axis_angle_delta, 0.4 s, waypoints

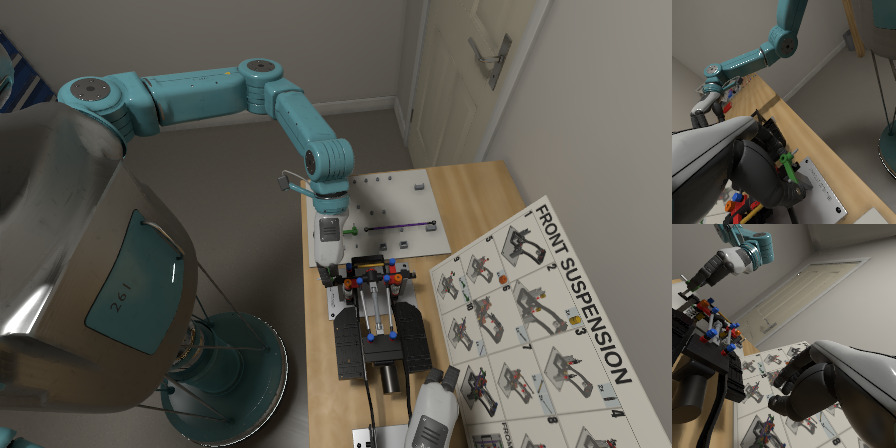R 631 -144 145, 35 45 -82, 29 79 55, 12, tips 15 33 124, 21 60 125, 4 60 125. L 447 72 120, -2 0 -100, -9 100 0, 29, tips 15 -17 124, 15 -77 125, 7 -45 63. Base. Camera 507 -228 732, -7 55 -83, 100 4 -6

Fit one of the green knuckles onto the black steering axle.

right gripper: 1.2; thumb: 0.0 0.0 -0.1; index: 0.0 0.0 0.0; middle: 0.0 0.0 0.0
left position: 0.0 0.0 -0.5; gripper: 1.4; thumb: 0.1 -0.8 -0.1; index: 0.1 0.8 -0.1; middle: 0.0 0.0 0.0
